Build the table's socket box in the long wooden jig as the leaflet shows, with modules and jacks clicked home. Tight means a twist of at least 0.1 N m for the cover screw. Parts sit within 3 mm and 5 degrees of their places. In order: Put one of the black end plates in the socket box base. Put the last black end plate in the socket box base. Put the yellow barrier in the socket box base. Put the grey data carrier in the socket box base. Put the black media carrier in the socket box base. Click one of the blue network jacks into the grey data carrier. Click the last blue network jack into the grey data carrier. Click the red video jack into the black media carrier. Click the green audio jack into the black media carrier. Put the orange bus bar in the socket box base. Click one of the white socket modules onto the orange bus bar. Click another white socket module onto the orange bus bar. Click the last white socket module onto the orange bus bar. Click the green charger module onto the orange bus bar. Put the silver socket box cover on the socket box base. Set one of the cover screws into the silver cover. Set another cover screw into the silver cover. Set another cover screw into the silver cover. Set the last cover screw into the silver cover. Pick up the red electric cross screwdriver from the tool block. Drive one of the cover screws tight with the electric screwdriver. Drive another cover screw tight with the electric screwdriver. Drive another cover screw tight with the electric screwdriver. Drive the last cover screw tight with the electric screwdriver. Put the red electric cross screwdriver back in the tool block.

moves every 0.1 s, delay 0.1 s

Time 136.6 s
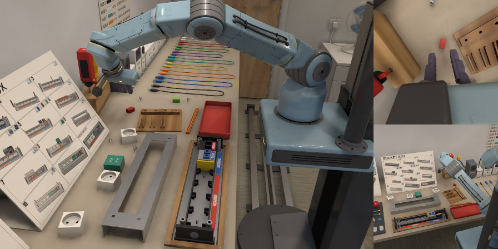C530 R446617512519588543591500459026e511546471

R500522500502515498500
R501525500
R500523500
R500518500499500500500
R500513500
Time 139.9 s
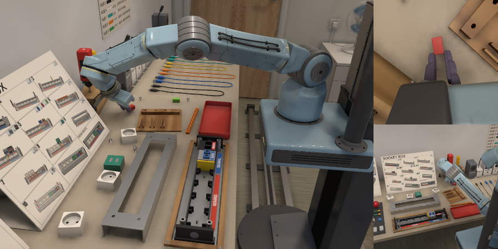C530 R447634512532587538576501435016e505559475

R520481476485496511500
R525482471482495513500
R529484465479494514500
R534485460478493514500
R538486457479492512500
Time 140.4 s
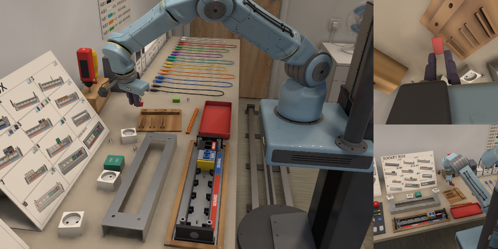C530 R458623498509599513581500442016e520530473

R539489458481492509500
R540491458483492506500
R540492458484492505500
R540493458484492504500
R541494457482491504500
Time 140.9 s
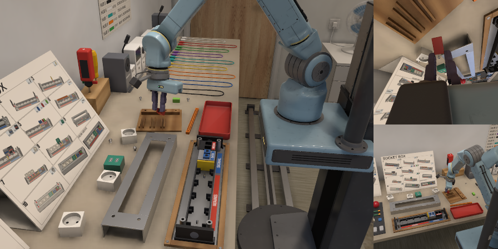C530 R479618475493597478589496455016e539508482

R541495457479491504500
R540496458477492503500
R538497460477492503500
R535499462477492503500
R530502467479494502500
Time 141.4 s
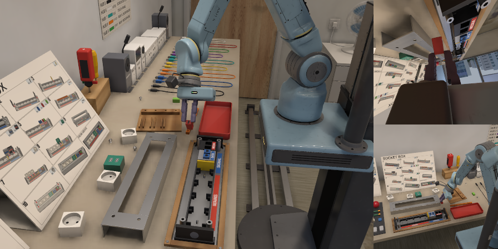C530 R502615451493581442596489473016e545502494

R525506472480495501500
R515509483487496501500
R504511494
R500508499498500500500
R499505500
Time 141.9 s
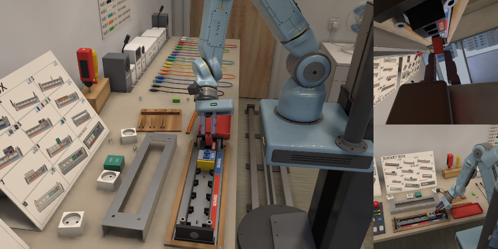C530 R514618440496563422598486484016e536509497

R499502500
hold
hold
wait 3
R499501499
R498502499
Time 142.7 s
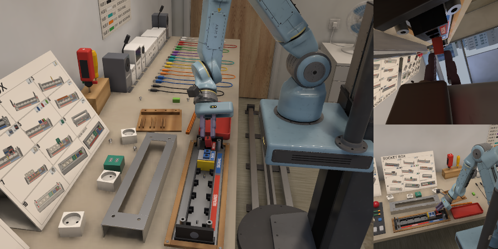C530 R513620439496562422598485484016e534510497

R498502499
R498502499
R498502499
R499502499
hold
